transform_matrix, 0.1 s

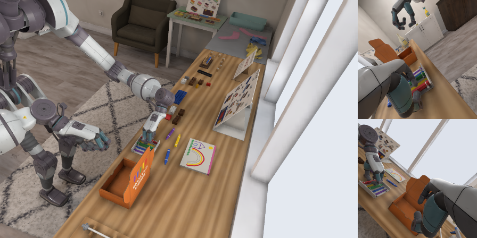R 573 -176 166, 31 2 -95, 93 22 31, 13, tips 24 35 133, 26 82 135, 9 54 93. L 672 103 9, 5 -15 -99, 0 99 -15, 6, tips 24 -39 133, 26 -77 136, 9 -54 91. Base. Camera 1025 -661 916, -20 73 -66, 93 36 12
right matrix: -0.210 0.926 0.313 0.573 0.976 0.216 0.016 -0.176 -0.053 0.309 -0.950 0.166; gripper: 0.013; thumb: 0.024 0.035 0.133; index: 0.026 0.082 0.135; middle: 0.009 0.054 0.093
left matrix: -0.999 -0.002 0.050 0.672 -0.009 0.988 -0.155 0.103 -0.049 -0.155 -0.987 0.009; gripper: 0.006; thumb: 0.024 -0.039 0.133; index: 0.026 -0.077 0.136; middle: 0.009 -0.054 0.091
base: 0.000 0.000 0.000

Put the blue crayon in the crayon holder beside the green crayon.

right matrix: -0.210 0.926 0.313 0.573 0.976 0.216 0.016 -0.175 -0.053 0.309 -0.950 0.166; thumb: 0.024 0.035 0.134; index: 0.025 0.082 0.135; middle: 0.009 0.054 0.092
left matrix: -0.999 -0.002 0.050 0.672 -0.009 0.988 -0.155 0.104 -0.049 -0.155 -0.987 0.010; middle: 0.009 -0.055 0.093
